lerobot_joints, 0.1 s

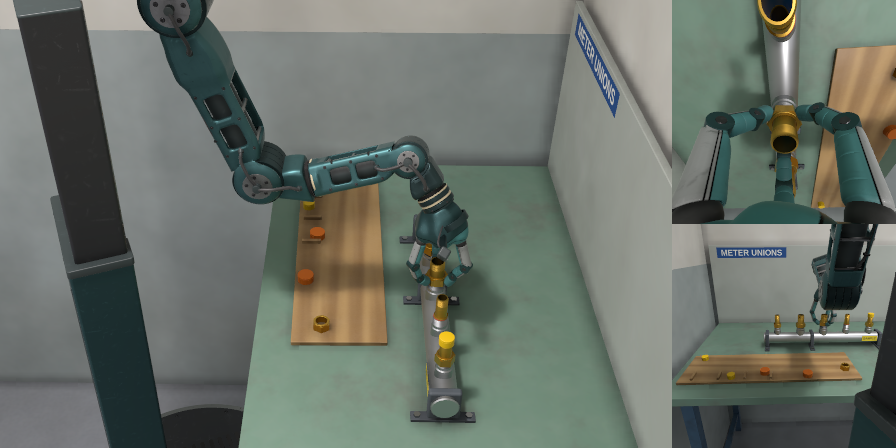R joints 25 13 93 -20 -72 -150, 460 -215 933, 0 0 -100, -58 81 0, 31, tips 0 -23 152, 21 12 152, -21 12 152. Torso joints 811. Base. Camera -158 -1288 1960, 29 75 -60, 93 -36 0
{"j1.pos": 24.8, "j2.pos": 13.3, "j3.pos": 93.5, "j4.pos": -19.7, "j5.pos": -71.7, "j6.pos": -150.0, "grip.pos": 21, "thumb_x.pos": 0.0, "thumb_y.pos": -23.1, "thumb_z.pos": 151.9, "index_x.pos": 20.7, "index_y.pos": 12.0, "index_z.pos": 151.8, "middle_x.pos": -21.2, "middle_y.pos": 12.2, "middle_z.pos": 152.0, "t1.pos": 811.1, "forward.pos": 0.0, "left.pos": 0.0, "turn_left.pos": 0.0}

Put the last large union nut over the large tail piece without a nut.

{"j1.pos": 21.6, "j2.pos": 16.3, "j3.pos": 88.9, "j4.pos": -32.5, "j5.pos": -81.3, "j6.pos": -126.6, "grip.pos": 11, "thumb_x.pos": 0.0, "thumb_y.pos": -12.1, "thumb_z.pos": 147.9, "index_x.pos": 5.7, "index_y.pos": 3.9, "index_z.pos": 144.8, "middle_x.pos": -6.2, "middle_y.pos": 3.2, "middle_z.pos": 145.0, "t1.pos": 811.0, "forward.pos": 0.1, "left.pos": 0.0, "turn_left.pos": 0.0}
